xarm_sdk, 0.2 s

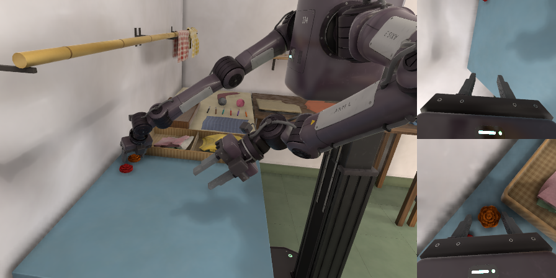R 681 -158 20, 30 -41 -86, -80 -60 0, 68. L 385 242 188, 75 -5 -66, -66 -11 -74, 49. Base. Camera 395 817 547, -2 -91 -40, -100 -1 6
right.set_servo_cartesian([680.7, -157.6, 20.3, 179.8, -30.4, -52.8])
right.set_gripper_position(528)
left.set_servo_cartesian([384.9, 241.5, 187.5, -131.5, -6.6, -87.9])
left.set_gripper_position(377)
base.move(0.0, 0.0, 0.0)

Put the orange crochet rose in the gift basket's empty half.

right.set_servo_cartesian([679.7, -161.4, 17.0, 179.9, -30.2, -52.9])
left.set_servo_cartesian([384.9, 241.3, 187.7, -131.5, -6.5, -87.9])
